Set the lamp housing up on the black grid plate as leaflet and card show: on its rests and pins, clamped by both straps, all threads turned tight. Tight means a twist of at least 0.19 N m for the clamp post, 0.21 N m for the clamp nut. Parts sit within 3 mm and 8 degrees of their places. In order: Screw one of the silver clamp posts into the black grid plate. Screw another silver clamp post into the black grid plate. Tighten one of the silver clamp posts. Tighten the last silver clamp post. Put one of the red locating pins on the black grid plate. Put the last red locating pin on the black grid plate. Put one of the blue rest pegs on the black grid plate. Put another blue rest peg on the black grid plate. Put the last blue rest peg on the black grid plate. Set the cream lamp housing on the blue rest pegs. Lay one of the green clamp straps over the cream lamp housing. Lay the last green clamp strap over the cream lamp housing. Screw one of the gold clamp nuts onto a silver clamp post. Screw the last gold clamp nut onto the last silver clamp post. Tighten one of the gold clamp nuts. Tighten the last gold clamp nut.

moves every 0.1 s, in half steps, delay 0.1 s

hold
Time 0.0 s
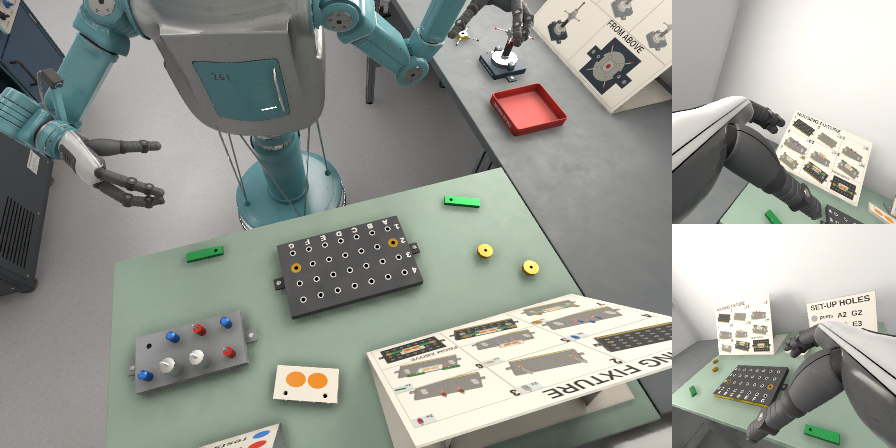C559 R420617346584549523529496404096t515488623i524605624m506606625e335644398 L565602409456534417419525553096t515512623i523394624m506394625e543662470

hold
Li501500500
Li502500500m501500500
Li502500500m502500500
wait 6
Ri501500500
Ri502500500m501500500
Rm502500500
Rm502500500
hold
Ri501500500
hold
hold
R500494500 L500496500
R500482503e492474506 L500484503e497482516
R500466503e488452511 L500468503e494466527
R499452504497500500500e489438512 L500454506e497454530
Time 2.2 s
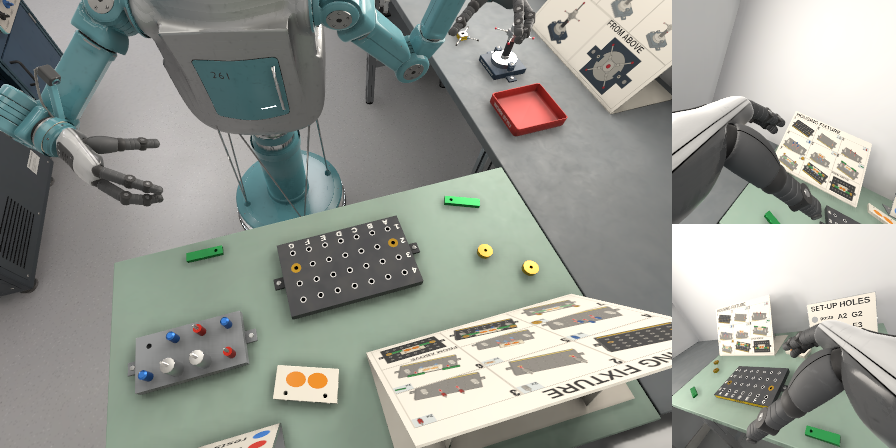C559 R420613346584549523529495404096t515488623i524605624m506606625e334638399 L565599409456534416419525553096t515512623i523394624m506394625e543658473

R499446501e493436507 L500448503e504448528
R500448500e496440507 L500448500499500499500e507448522
R500456500e500446508 L500454500e502456515
R500460500e502450510 L500460500e499458513
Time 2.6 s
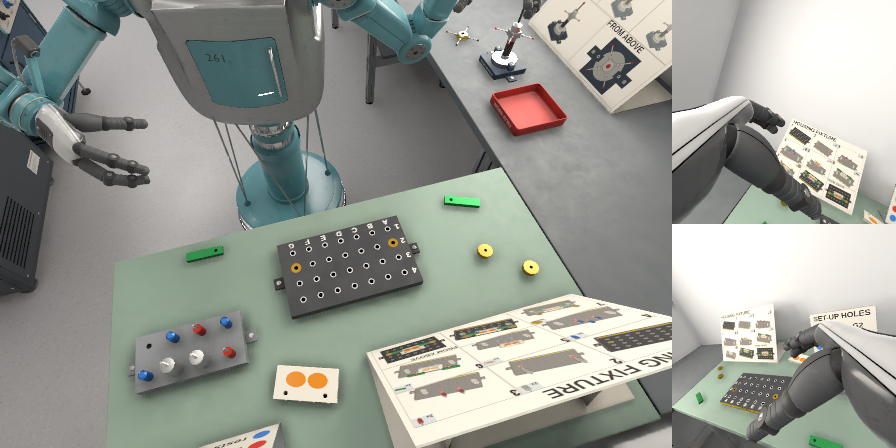C559 R420602346584549523529495405096t515488623i524605624m506606625e333626401 L565588409456533416419526553096t515512623i523394624m506394625e544647478

R500460500e502450510 L500458500e501456514
R501458499e500448508 L500458500e502454515
R501460499e500450508 L499458499e502456513
R499462499e500452508 L500460497e501456511
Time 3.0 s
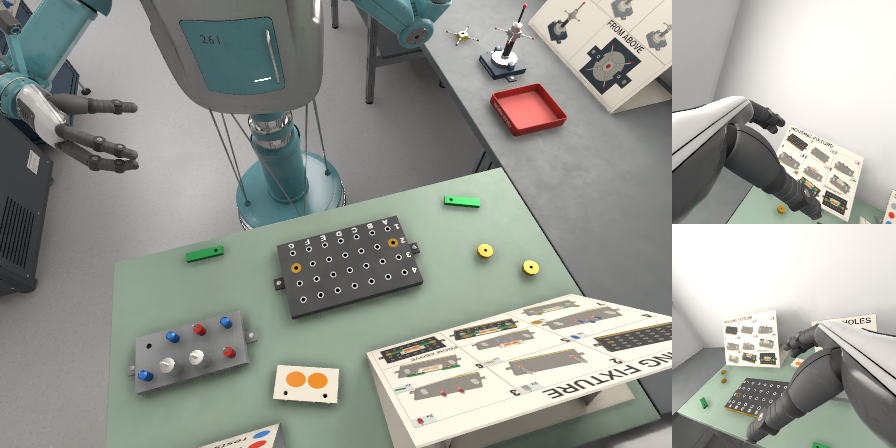C559 R420593346584549523529495405096t515488623i524605624m506606625e333615403 L565579409456533416419526552096t515512623i523394624m506394625e545637481

R499464499e502452510 L500462497501500501500e501456511
R500470497503500500500e501454511 L500470497e494462513
R501484499e499468510 L500484497e492476512
R500498497
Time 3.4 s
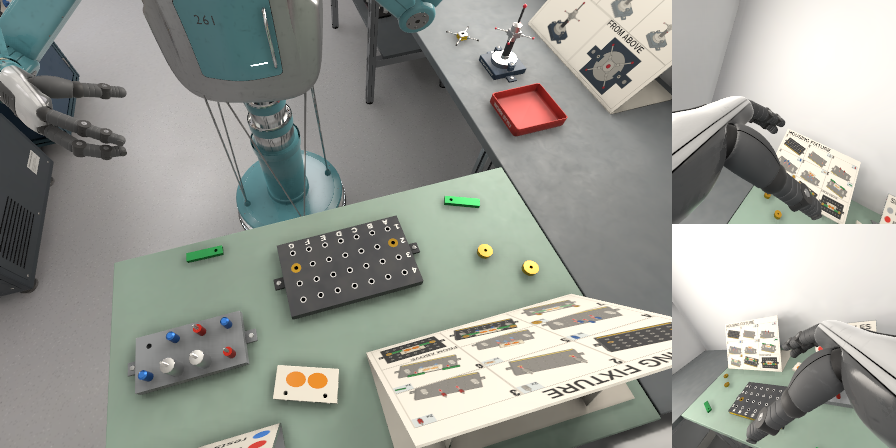C559 R420587346584549524530496405096t515488623i524605624m506606625e333606405 L565573409456534417419525553096t515512623i523394624m506394625e544630483

hold
hold
hold
hold
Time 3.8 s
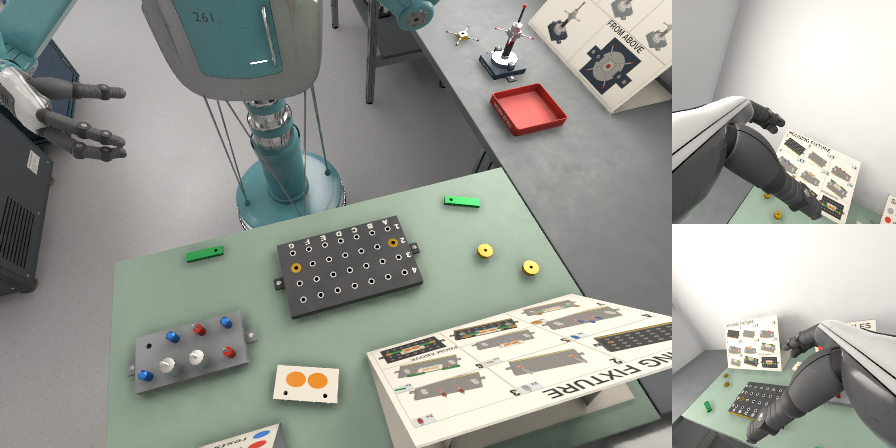C559 R420587345584549524529496405096t515488623i524605624m506606625e333606405 L565573409456534417419525553096t515512623i523394624m506394625e544630484

B503502503
B511508510
B522516520
B533523530
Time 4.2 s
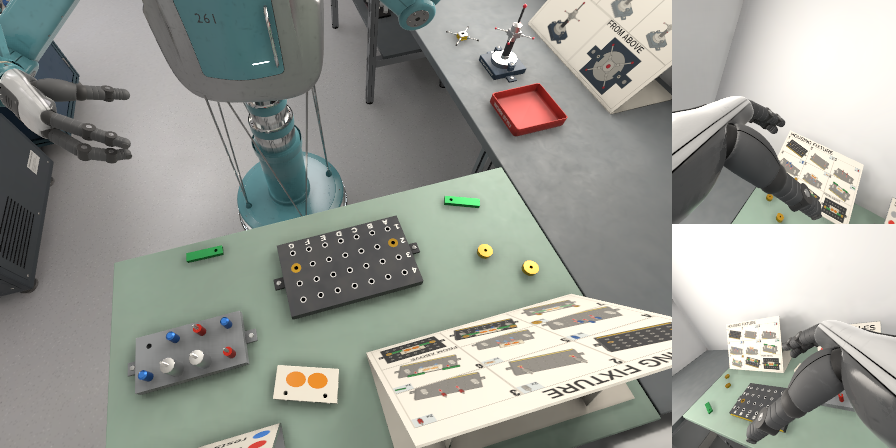C559 R426587341583549526532495405096t515488623i524605624m506606625e339606397 L570572408459533415417525550096t515512623i523394624m506394625e547630482

B542529538
B547533542
B548535544
B546534543
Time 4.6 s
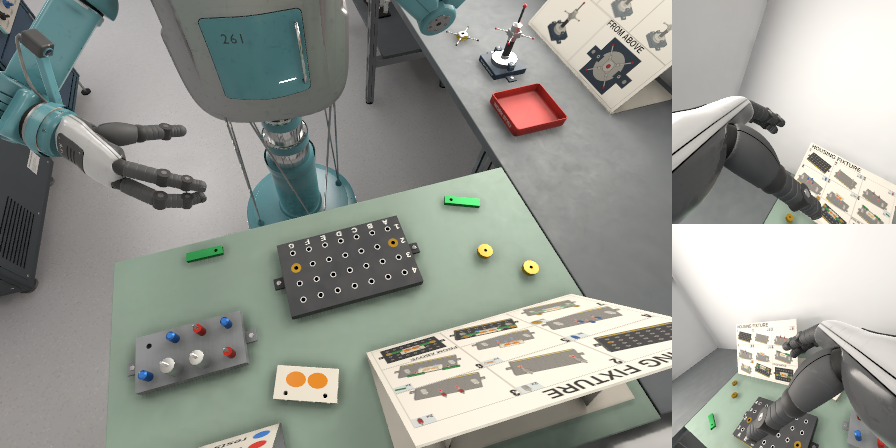C559 R458587320579549537544496410096t515488623i524605624m506606625e364606365 L592573405470534411411525539096t515512623i523394624m506394625e560630476

B542531539
B535525532
B525518523
B514510513
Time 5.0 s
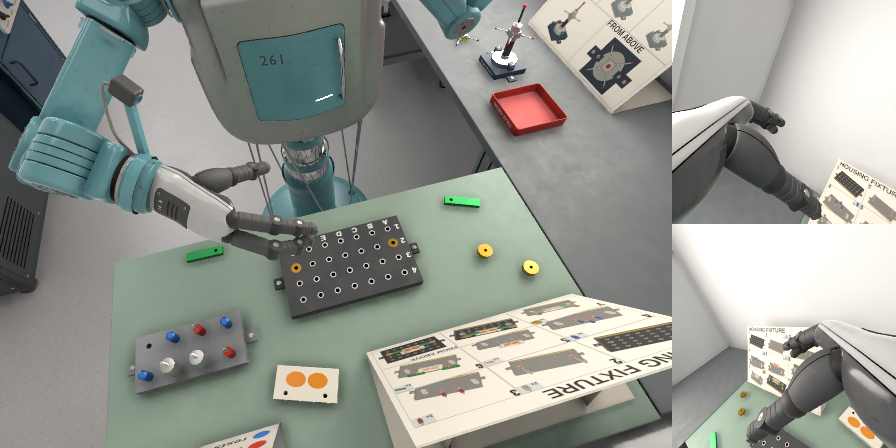C559 R486588307575549545553496415096t515488623i524605624m506606625e387606342 L611573405479534408408525530096t515512623i523394624m506394625e571630473

hold
hold
hold
hold
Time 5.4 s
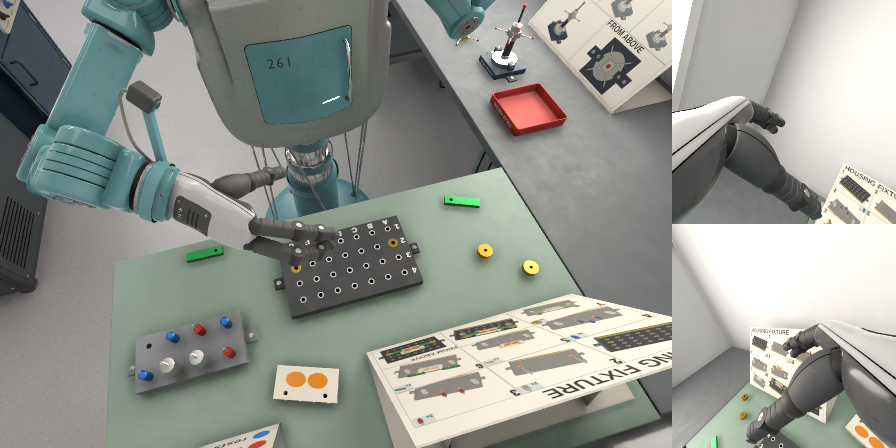C559 R487587307575549545553496416096t515488623i524605624m506606625e388606341 L611573406480533408408525530096t515512623i523394624m506394625e571629473

hold
hold
hold
L494512486504504493500t500496501i500508501m500505500
L487524470509510484500t500490501i500514501m500511500
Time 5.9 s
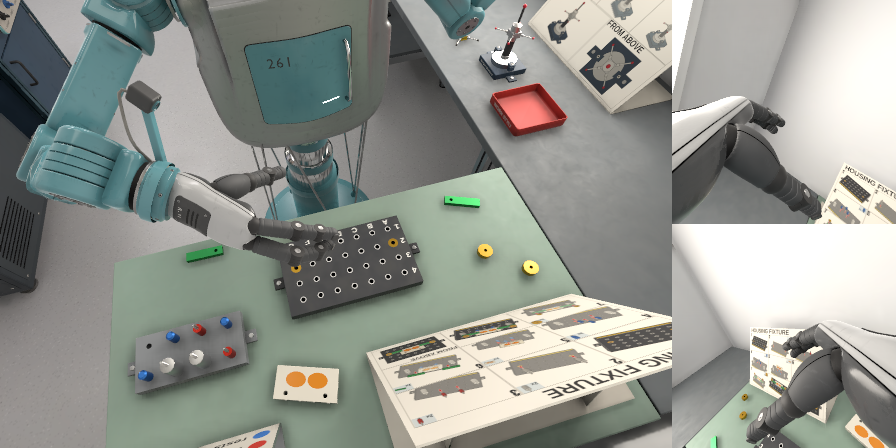C559 R487587307575549545553496416096t515488623i524605624m506606625e388606341 L611573406480534408408525530096t515512623i523395624m506394625e571630472

L480534453513514477500t500488501i501514500m500512500
L476540446514516472500t500487500i501511500m500512500
L474544442515516471500t500488500i500512500m500512500
L474544442515516471500t500488500i500513500m500512500
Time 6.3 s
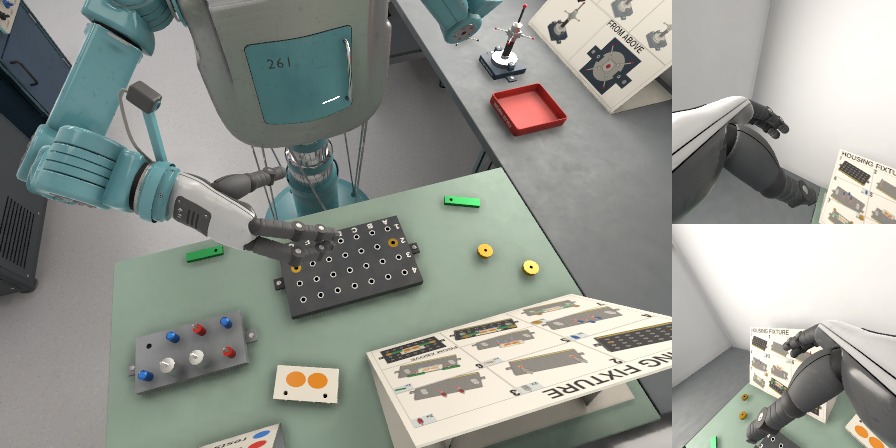C559 R487587307575549545553496416096t515488623i524605624m506606625e388606341 L607581396477546414417537542072t515497624i524412625m506409625e570632470

L474544442515518471500t500487500i500512500m500512500
L474544442515518471500t500489500i500505500m500512500
L473546441517516469500t500492500i500504500m500505500
L473546441515516471500t500498500m500504500
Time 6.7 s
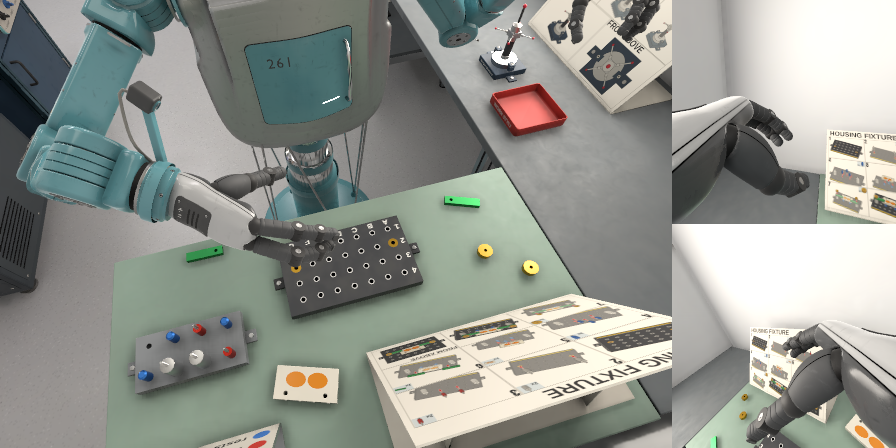C559 R487587307575549545553496416096t515488623i524605624m506606625e388606341 L601591384479560423433548556044t515483624i524425625m506424625e570633468

L473544441515518471500t500502500i500501500m501500500
L473544441515518471500t500495499i500503499m500505499
L473544443515516471500t500498500i500501500m500501500
L471544442515516471500t500495500i500503500m500503500
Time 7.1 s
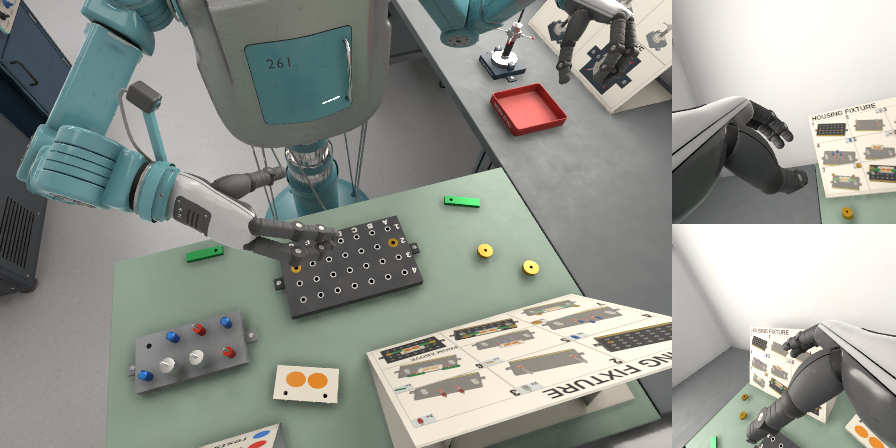C559 R487587307575549545553496416096t515488623i524605624m506606625e388606341 L596602371484573433452553570038t515480624i524428625m506427625e574632466

L473546441517518469500t500501500i500499500m500499500
L473546441517518469500t500501500i500499500
L471546442515516471500m500499500
L471546442515516471500
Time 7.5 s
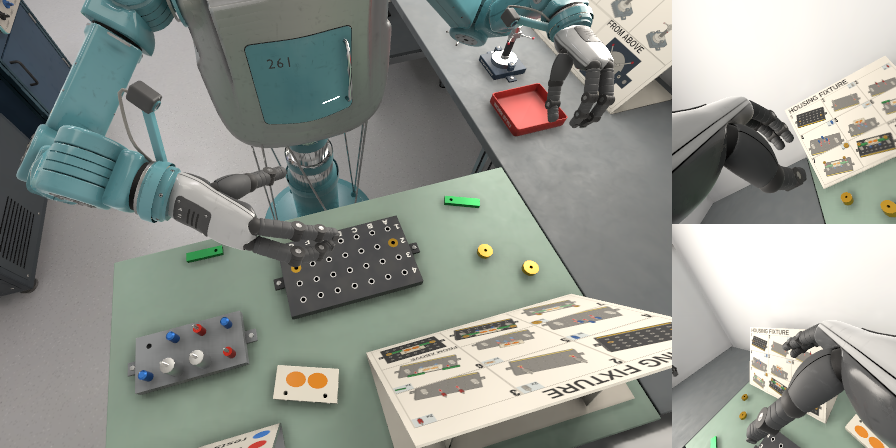C559 R487587307575549545553496416096t515488623i524605624m506606625e388606341 L590612359494583445474552581037t515480624i524427625m506427625e581628461

L473544441515518471500
L473546441515518471500
L473546441515516471500
L471544442514516472500e526490440
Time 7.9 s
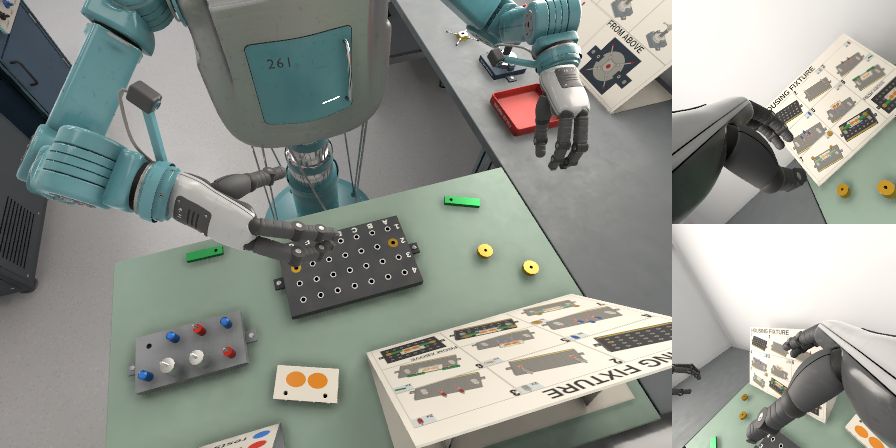C559 R487587307575549545553496416096t515488623i524605624m506606625e388606341 L584622347506589455496546589038t515480624i524427625m506427625e589624452

L476540449513514474500e517496442
L481532459510512480500
L489518477505508488500
hold
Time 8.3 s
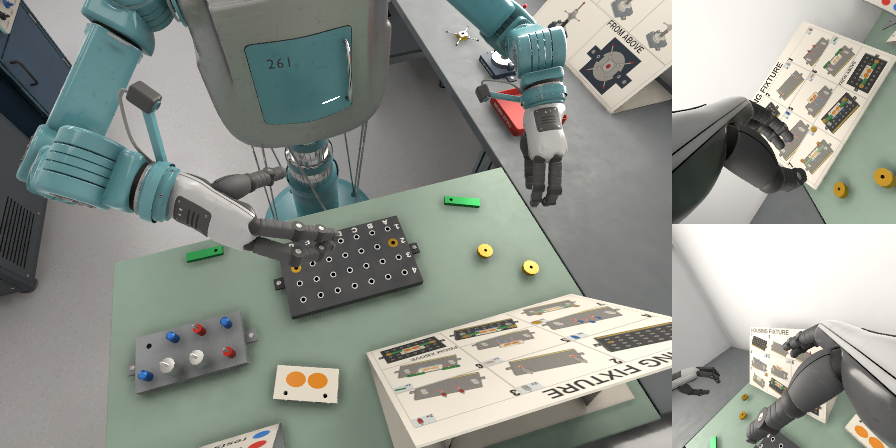C559 R487587307575549545553496416096t515488623i524605624m506606625e388606341 L580630337518591461512537592038t515480624i524427625m506427625e592623442

L499500499500500500500
hold
hold
hold
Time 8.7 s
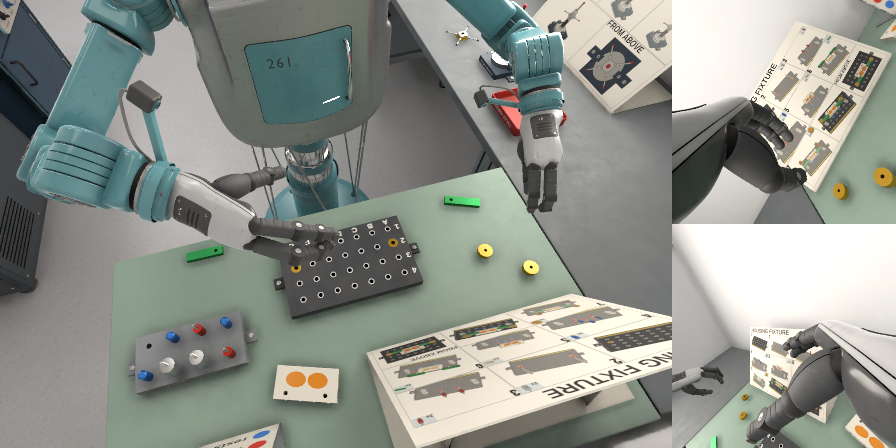C559 R487587307575549545553496416096t515488623i524605624m506606625e388606341 L580630337518590462512537592038t515480624i524427625m506427625e592624442

R501498501501500499500
R502494504507502495500
R502490507516502491500e492500503
R499484510526504486500e486498506
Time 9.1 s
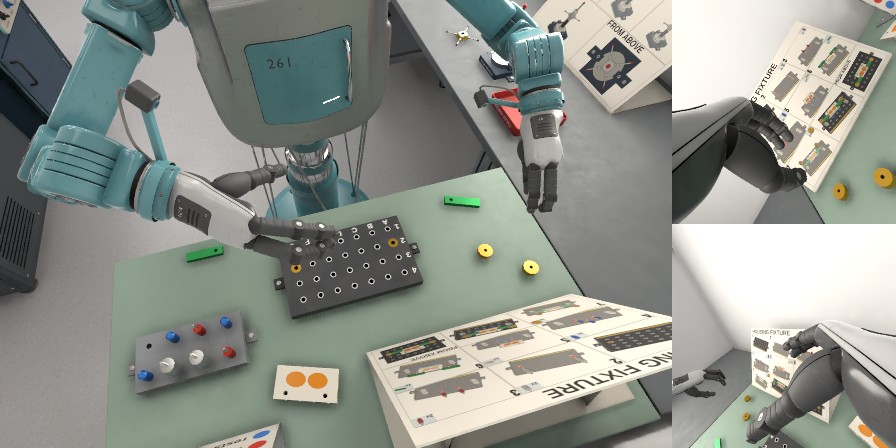C559 R488586308577544547553499415096t515488623i524605624m506606625e388606341 L580630337518591462512537592038t515480624i524427625m506427625e592624442

R499476513537506479500e483498507
R499470516547506475500e481500510
R498466514557506473500e479500511
R493460510565508469500e477498514
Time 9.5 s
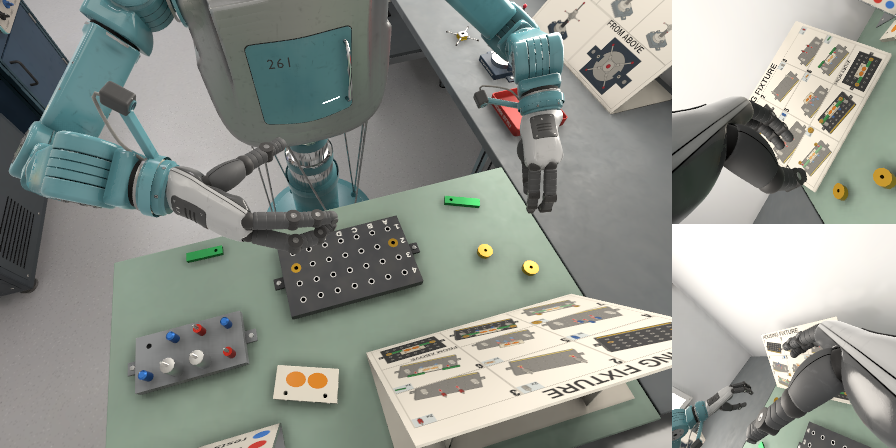C559 R488579311584513553550518415096t515488623i524605624m506606625e384605343 L580630337518591462512537592038t515480624i524427625m506427625e592624442

R486456506576508466500e471498517
R482456500586508464500e468498517
R477458490594506461500e467496519
R470462479602506457500e467494522
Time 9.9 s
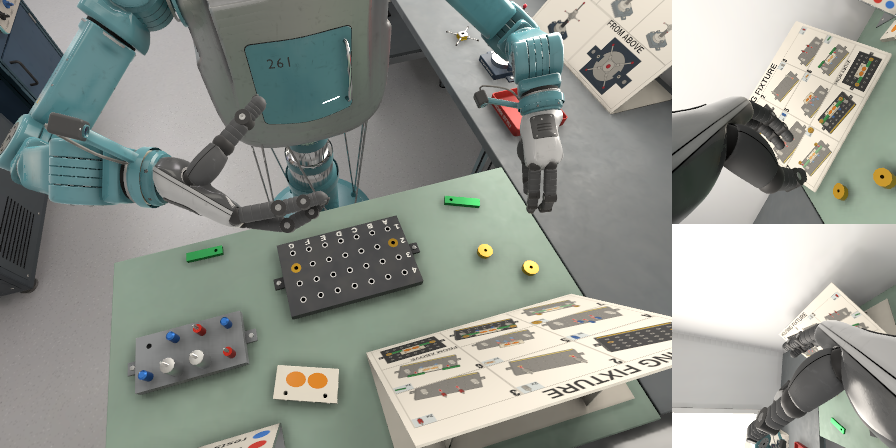C559 R484567310583461540555552435096t515488623i524605624m506606625e377605347 L580630337518591462512537592038t515480624i524427625m506427625e592624442

R461470468611506457500e466494523
R457484459617504457500e465492525
R453498450622504453500e465490525
R449516446625506453500e465488527
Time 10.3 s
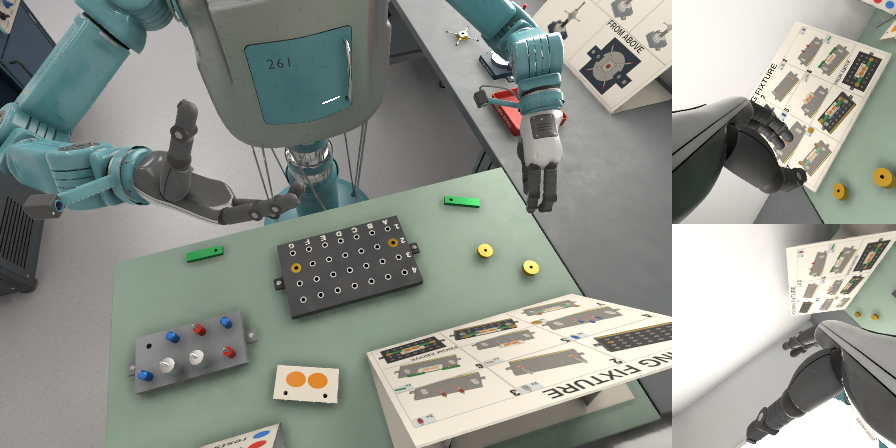C559 R475562300564425484574566486096t515488623i524605624m506606625e370603352 L580630337518591461512537592038t515480624i524427625m506427625e592624442

R446536444628506450500
R442554445627508447500
R442572451626512446500
R441584461623516446500
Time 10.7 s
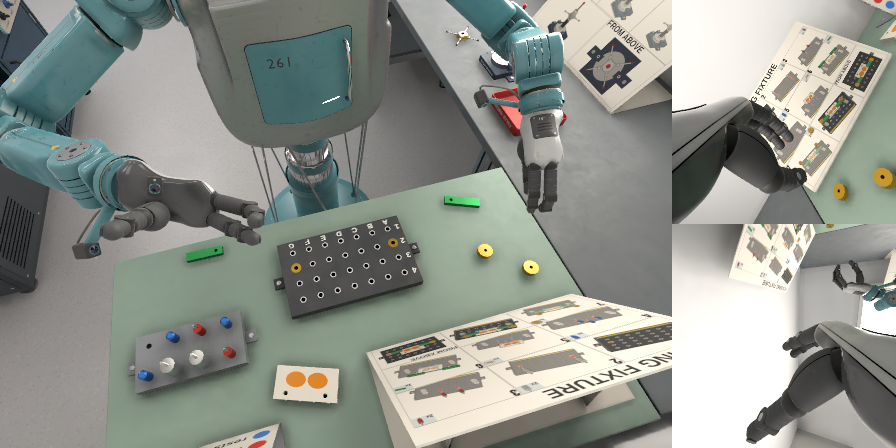C559 R461574286536453419593525527096t515488623i524605624m506606625e363600358 L580630337518591462512537592038t515480624i524427625m506427625e592624442

R442594472617520447500e469474526
R443600486612524447500e473474524
R445602499605530449500e476478524
R448602510598532451500e477480523
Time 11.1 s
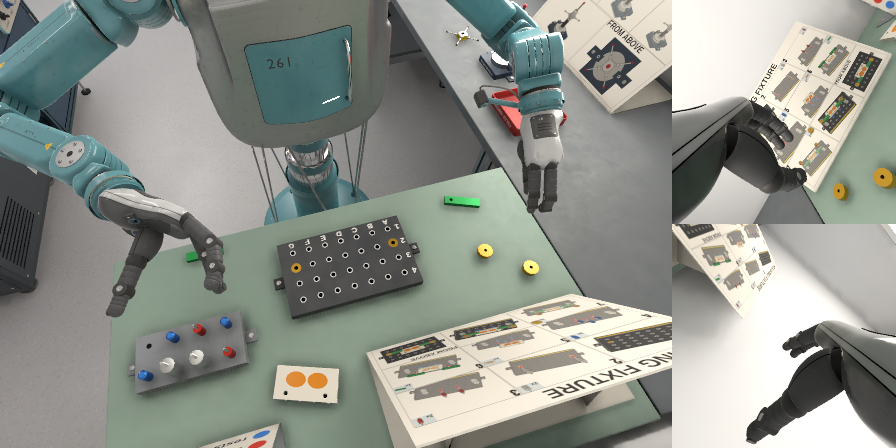C559 R448597281514522403595470507096t515488623i524605624m506606625e357596364 L580630337518590461512537592038t515480624i524427625m506427625e592624442

R450594520588534455500e479476521
R452588527580536461500
R456578531570536466500
R461566532561536471500
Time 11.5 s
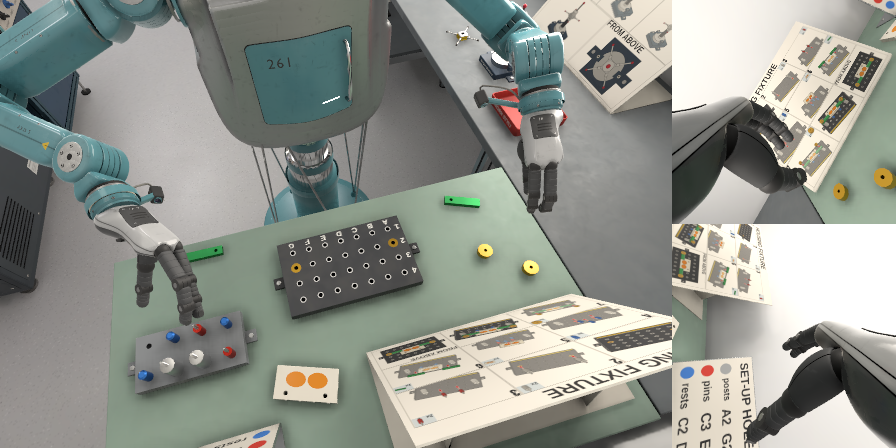C559 R438618288506571429578453459096t515488623i524605624m506606625e353592368 L580630337518590461512537592038t515480624i524427625m506427625e592624442

R466554532550532477500
R472546529540528482500
R479534524530522487500e495486506
R487522518521516492500
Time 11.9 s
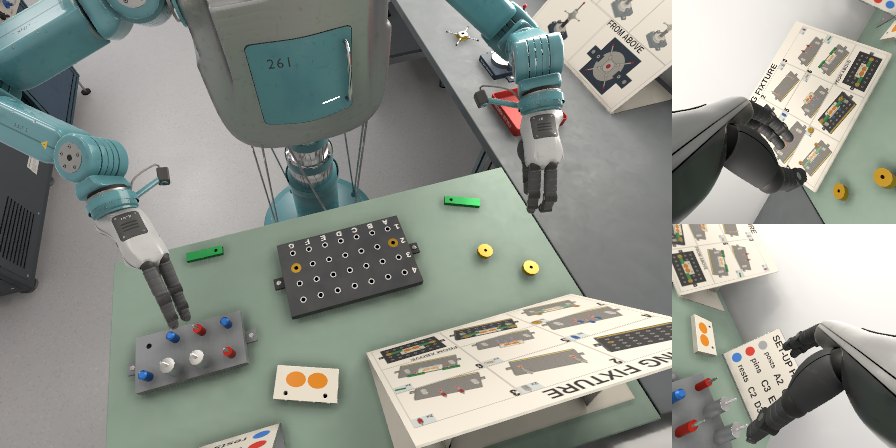C559 R432629295505588453560460431096t515488623i524605624m506606625e351589370 L580630337518590462512537592038t515480624i524427625m506427625e592624442

R492512509512510495500
hold
hold
R500500500
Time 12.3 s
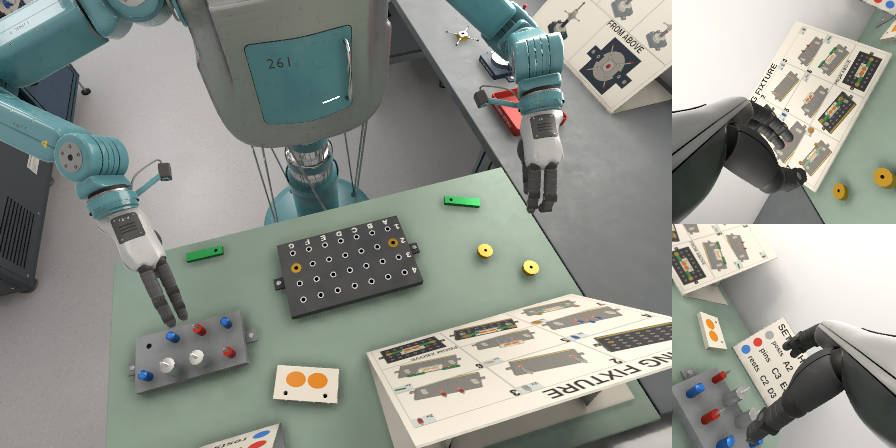C559 R431630296505591458556463426096t515488623i524605624m506606625e351589370 L580630337518591462512537592038t515480624i524427625m506427625e592624442

hold
R501502499501498501500t500502501i500494501m500497500
R502508489507494504500t500508501i500489501m500492500
R503518476514490505500t500512501i500486501m500488500
R505526464520484507500t500513501i500488500m500488500
R509530457525480509500i500489500m500488500
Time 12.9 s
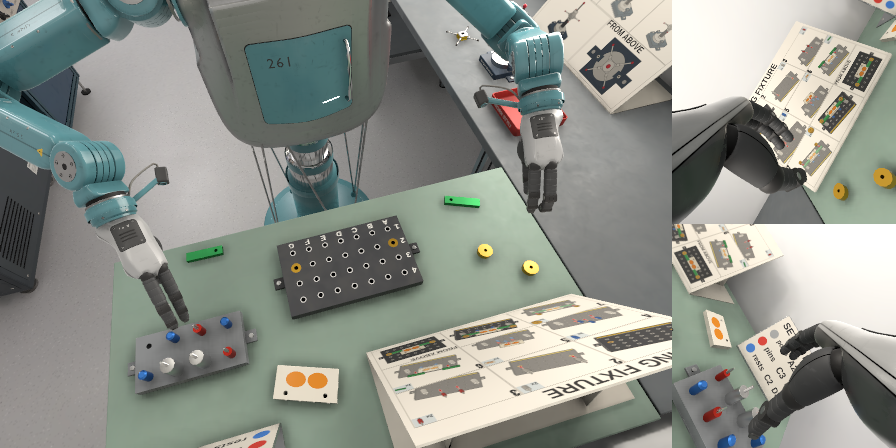C559 R431633293504594465561470427083t515496624i524592626m506596625e354591366 L580630337518591462512537592038t515480624i524427625m506427625e592624442

R510532453526478510500i500489500m500488500
R511534451527478508500t500503498i500489500m500488500
R510534453529476507500t500507499i500490500m500488500
R510532456526476507500t500510500i500495500m500493500
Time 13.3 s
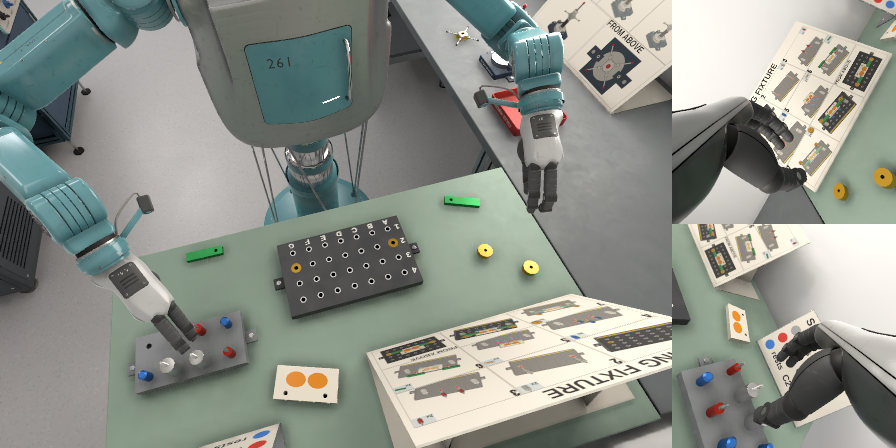C559 R433640284502599485574488433060t515505625i524578626m506581625e364596355 L580630337518591462512537592038t515480624i524427625m506427625e592624442

R509528463520480505500t500511500i500497500m500495500
R508522473516486503500t500501500m500499500
R503512484509494502500t500507499i499494499m500494499
Rt500501500i500499500m500498500
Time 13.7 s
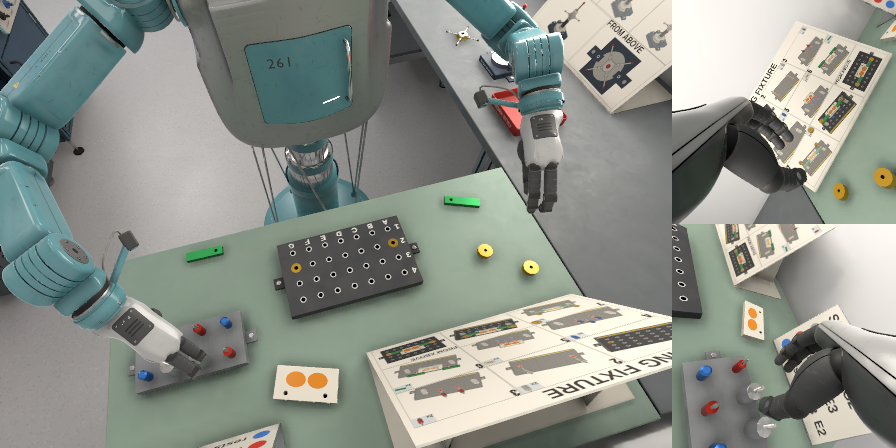C559 R435646277500600500582500443046t515514625i524574626m506575625e373598347 L580630337518591462512537592038t515480624i524427625m506427625e592624442

R499500499500500500500t500505500
Rt500506500i500499500m500498500
Rt501517497i499493498m500492498
R501502501t500503500i500499500m500498500
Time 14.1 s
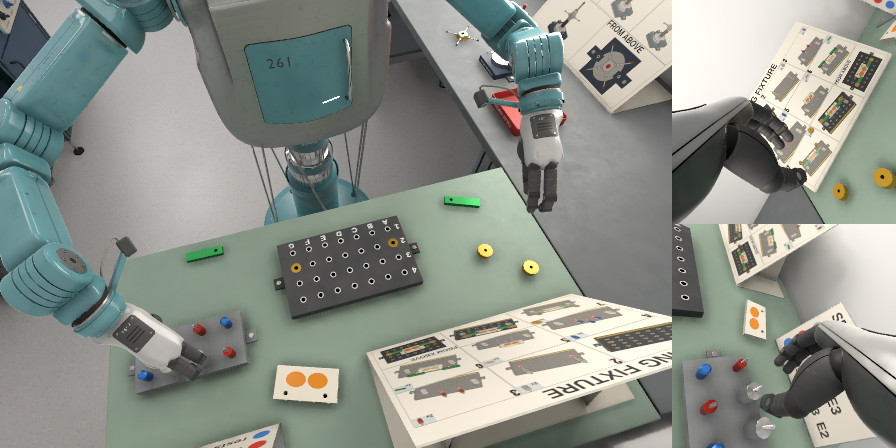C559 R435646277500600500582500443036t515520624i524571625m506572625e373598347 L580630337518591462512537592038t515480624i524427625m506427625e592624442

R500518503t500502500i500499500m500499500
R499536504t499495501i501503501m500503501
R500544503
R501542501
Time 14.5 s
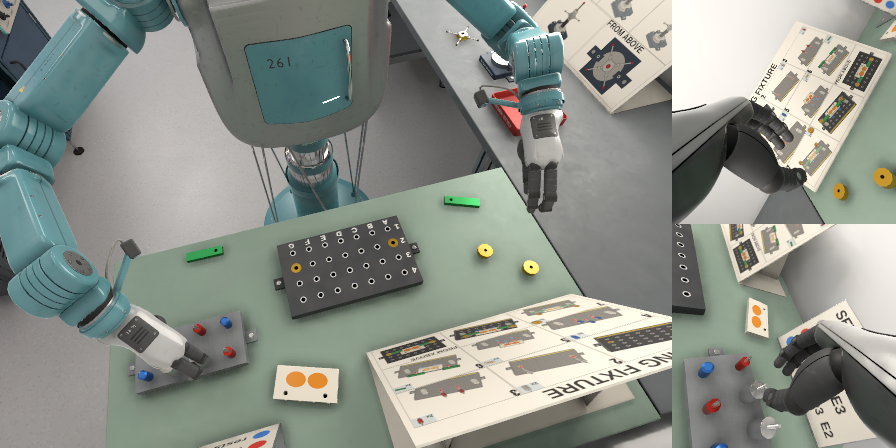C559 R435651277500600500582500443031t515524624i524570625m506570625e374601348 L580630337518591462512537592038t515480624i524427625m506427625e592624442

R501540501
R499540501e503506500
R500540500e504508501
R499534499
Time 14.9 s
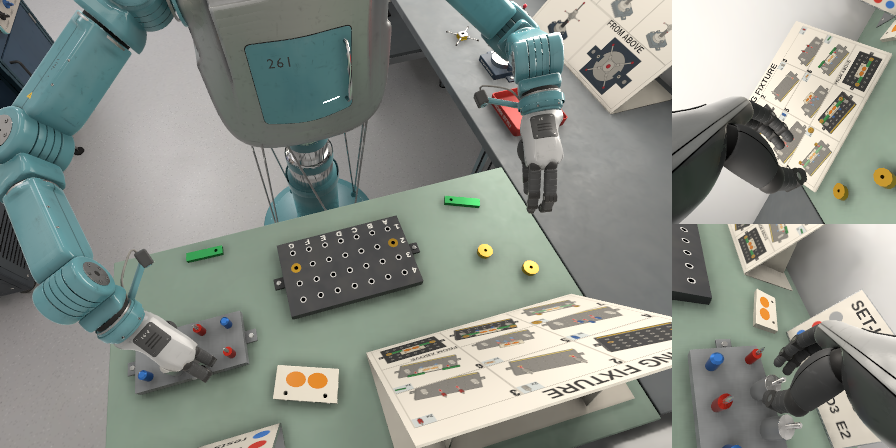C559 R435660278500600500582500443033t515523624i524571625m506571625e375603348 L580630337518591462512537592038t515480624i524427625m506427625e592624442

R500522500
hold
hold
hold
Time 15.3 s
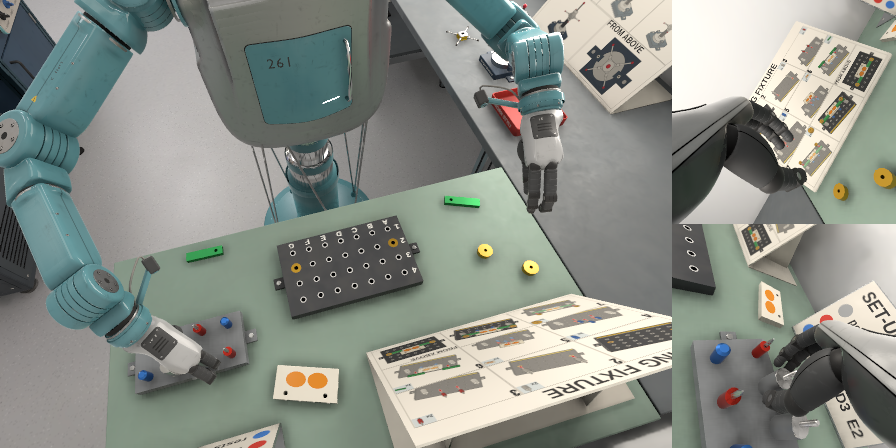C559 R435664277500600500582500443033t515523624i524571625m506571625e375604348 L580630337518590462512537592038t515480624i524427625m506427625e592624442

Rt500504500i500495500m500495500
hold
R501500499t500504500i500495500m500495500
Rt500504500i500495500m500495500
Ri500495500m500495500
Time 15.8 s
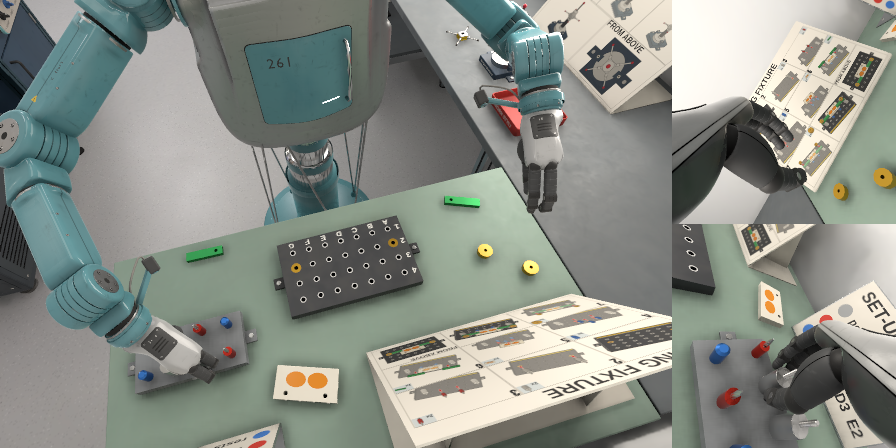C559 R435663277500600500582500443023t515526624i524565625m506564625e376605348 L580630337518591462512537592038t515480624i524427625m506427625e592624442

Rt500498500i500495500m500495500
Ri500494500m501500500
Rt500505499i499498499m500499499
Rt501513497i499498498m500497498
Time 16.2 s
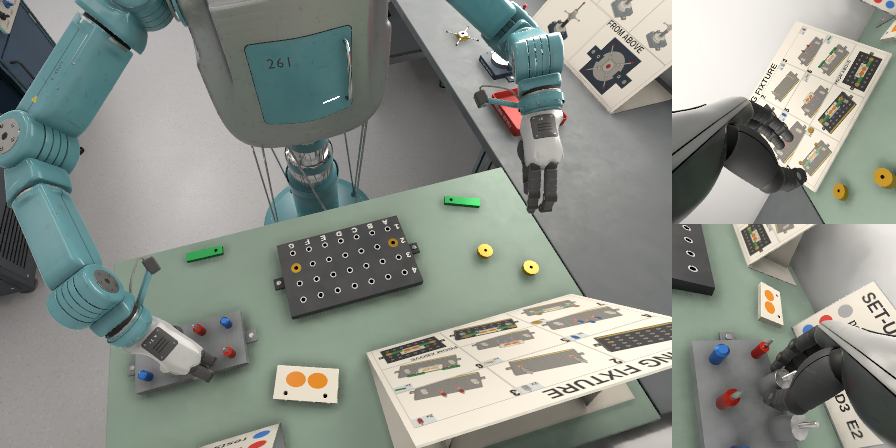C559 R435663277500600500582500443022t515525624i524560626m507562625e376604348 L580630337518591462512537592038t515480624i524427625m506427625e592624442

Rt501515497i499498498m500495498
R500486500t501512497i499496498m500495498
R500458500i499495499
R507436504
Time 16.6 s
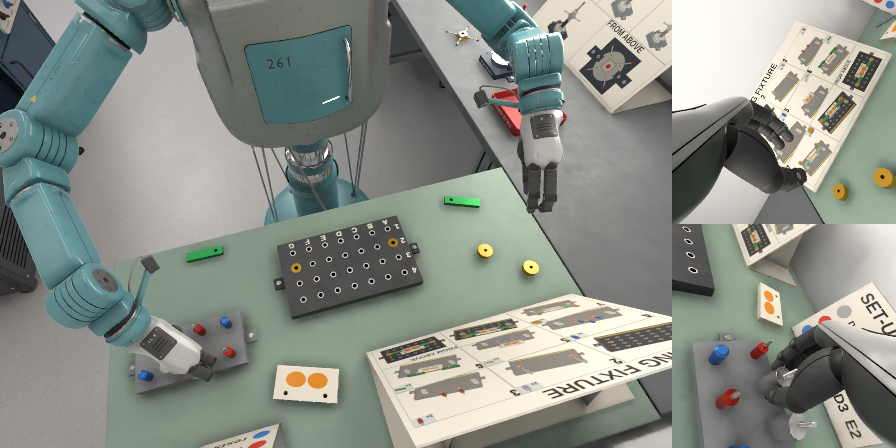C559 R435660277500600500582500443019t515528624i524562625m507562625e375603348 L580630337518591462512537592038t515480624i524427625m506427625e592624442

R516426512i499494498
R531434522t501511498i499492498
R552452535t501513497i499491497m499495498
R571476547t502514496i498491497m499495498
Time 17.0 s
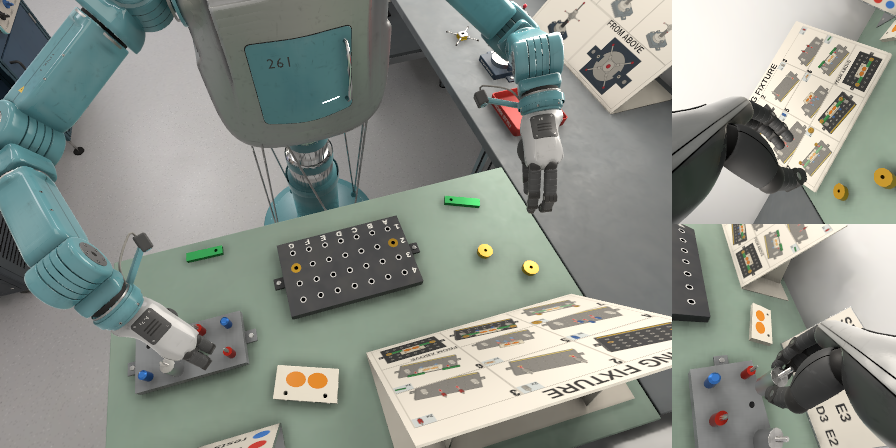C559 R441647282500600500582500443018t515528624i525563625m506561624e373599348 L580630337518590462512537592038t515480624i524427625m506427625e592624442

R584490553
R590498559t502514496m500495498
R591500560i498490497
R591500560e539512481
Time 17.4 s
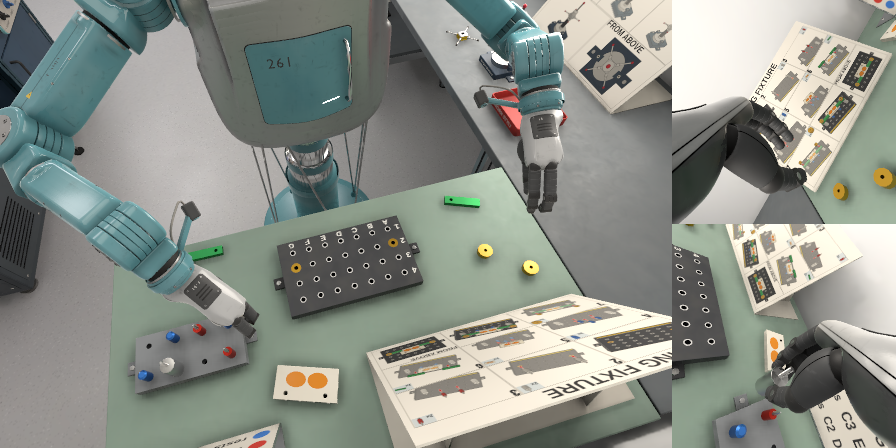C559 R460645294500600500582500443018t515529624i524563625m506560624e379602345 L580630337518591462512537592038t515480624i524427625m506427625e592624442

R591500560
R590498559
R588500560
R590500562
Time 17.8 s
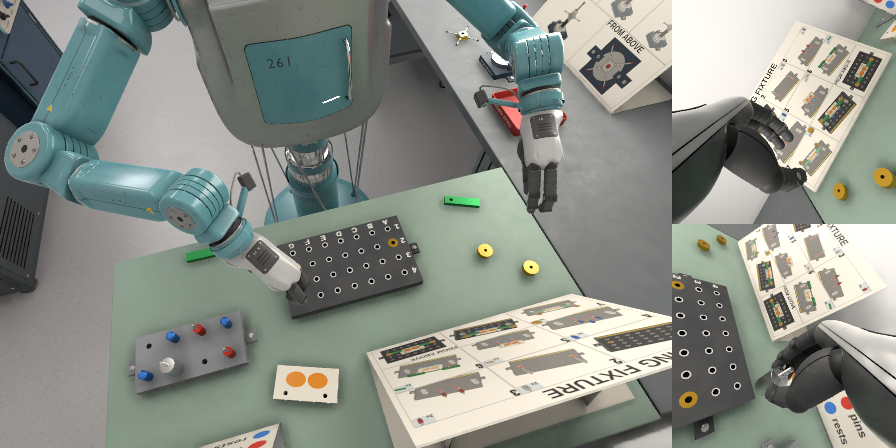C559 R479645306500600500582500443018t515529624i524563625m506560624e390606341 L580630337518591462512537592038t515480624i524427625m506427625e592624442

R590500562
R591500560
R591500560
R591498560e586510491
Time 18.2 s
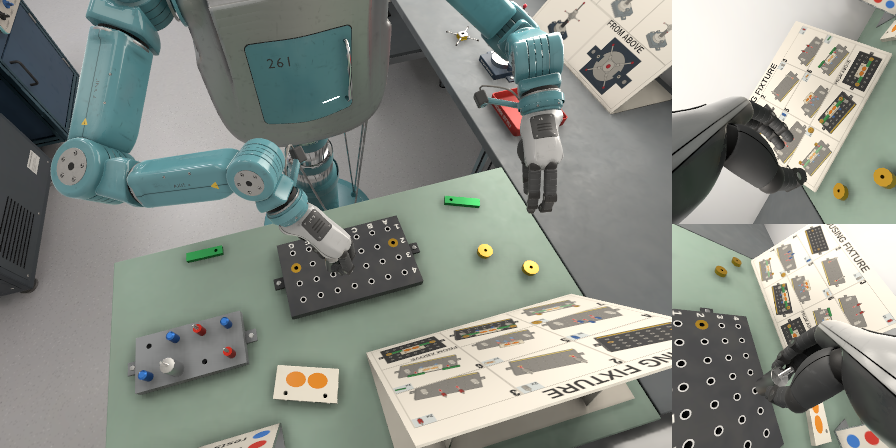C559 R498646319500600500582500443018t515529624i524563625m506560624e406610338 L580630337518591462512537592038t515480624i524427625m506427625e592624442

R590498559
R588502557
R582508555
R569524548
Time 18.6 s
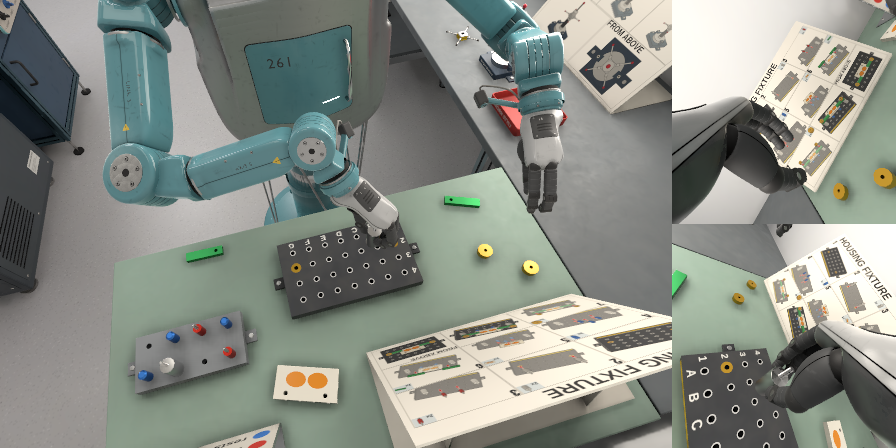C559 R517646332500600500582500443018t515529624i524563625m506560624e425612339 L580630337518591462512537592038t515480624i524427625m506427625e592624442

R552544535
R534556522
R516558512 L500500500
R504544504
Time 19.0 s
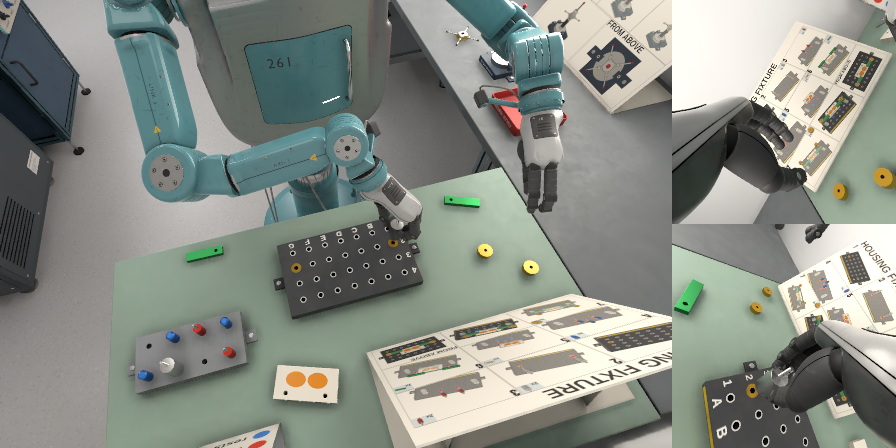C559 R525657337500600500582500443018t515529624i524563625m506560624e432618343 L580630337518591462512537592038t515480624i524427625m506427625e592624442

R500522500
Re498496496
hold
hold
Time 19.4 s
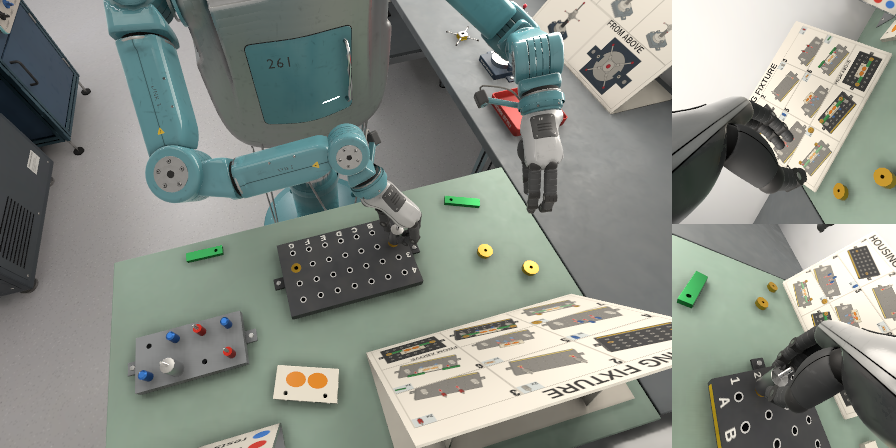C559 R525660337500600500582500443018t515529624i524563625m506560624e432618343 L580630337518591462512537592038t515480624i524427625m506427625e592624442

hold
R499500499503500497500
R497500495507500495500
R495500493508500494500
R495502493507500495500m500496499
